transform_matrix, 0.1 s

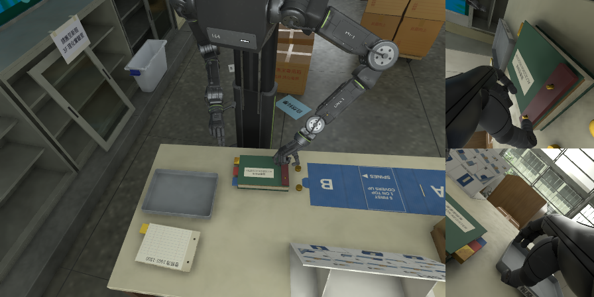R 321 28 898, 43 24 -87, 76 42 50, 46, tips 13 10 105, 20 69 105, 5 69 105, -8 34 56, -18 33 50. L 311 306 853, 44 19 -88, -43 90 -2, 28, tips 13 -11 90, 13 -68 91, 5 -37 63, -9 -33 55, -18 -33 50. Base. Camera 946 424 1720, -55 -35 -76, -45 89 -8
right matrix: -0.488 0.756 0.435 0.321 0.873 0.425 0.241 0.028 -0.002 0.497 -0.868 0.898; gripper: 0.046; thumb: 0.013 0.010 0.105; index: 0.020 0.069 0.105; middle: 0.005 0.069 0.105; ring: -0.008 0.034 0.056; little: -0.018 0.033 0.050
left matrix: -0.788 -0.427 0.442 0.311 -0.384 0.904 0.188 0.306 -0.480 -0.022 -0.877 0.853; gripper: 0.028; thumb: 0.013 -0.011 0.090; index: 0.013 -0.068 0.091; middle: 0.005 -0.037 0.063; ring: -0.009 -0.033 0.055; little: -0.018 -0.033 0.050
base: 0.000 0.000 0.000

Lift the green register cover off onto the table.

right gripper: 0.047; middle: 0.005 0.068 0.105; little: -0.017 0.032 0.049
left matrix: -0.813 -0.340 0.473 0.314 -0.295 0.941 0.169 0.304 -0.502 -0.002 -0.865 0.841; gripper: 0.029; thumb: 0.013 -0.011 0.091; middle: 0.006 -0.037 0.062
